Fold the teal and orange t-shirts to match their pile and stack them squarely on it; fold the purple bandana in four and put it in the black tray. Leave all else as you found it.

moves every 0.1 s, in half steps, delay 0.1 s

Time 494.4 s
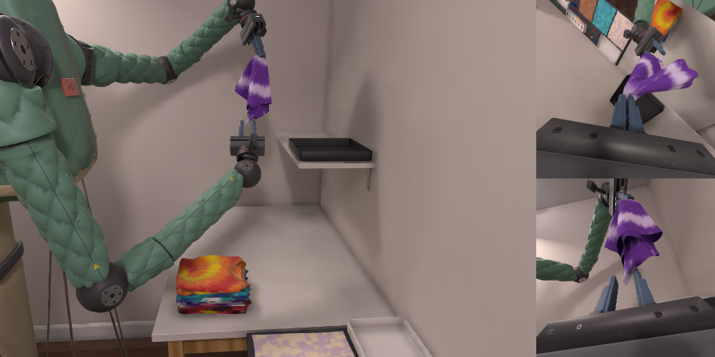C516 R482547577498439579600500503028e400630452 L493495587532585458463552577002e387506676

R499488508e530494500
R498490504e528492498
Re518494503
hold
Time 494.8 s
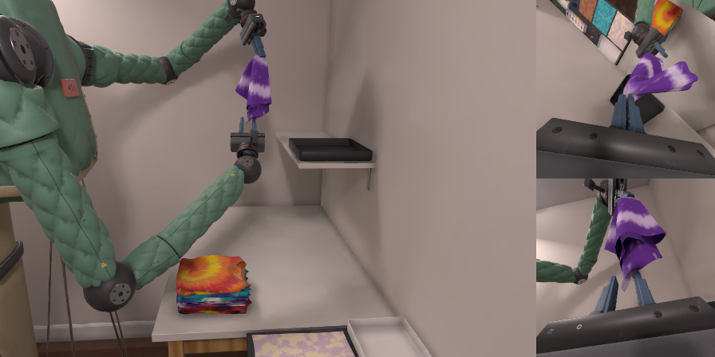C516 R482545579498439579600500503028e404630451 L493495587532585458463552577002e387506676

hold
hold
hold
hold
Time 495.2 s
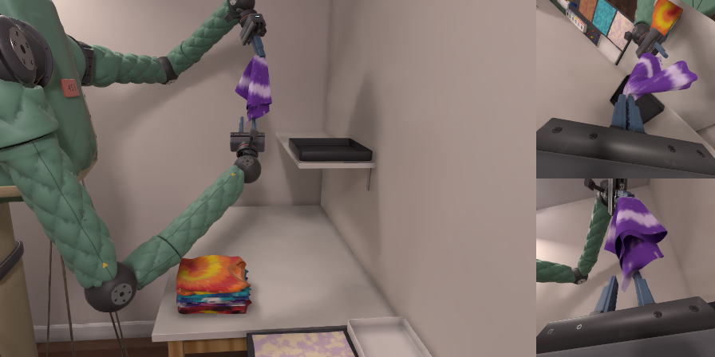C516 R482545579498439579600500503028e404630450 L493495587532585458463552577002e387506676

hold
hold
hold
hold
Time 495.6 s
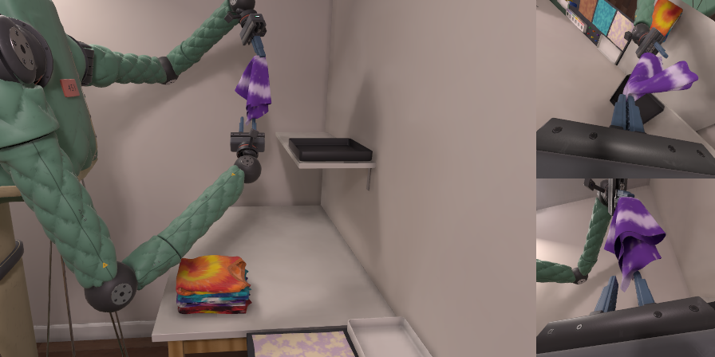C516 R482545579498439579600500503028e404630450 L493495587532585458463552577002e387506676

hold
hold
hold
hold
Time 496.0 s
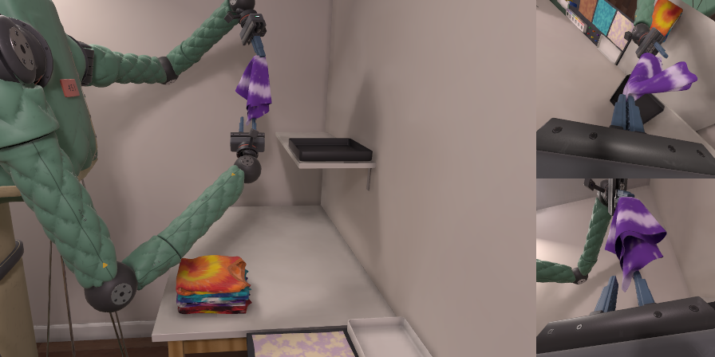C516 R482545579498439579600500503028e404630450 L493495587532585458463552577002e387506676

hold
hold
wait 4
R498496498500500500484
R496496498
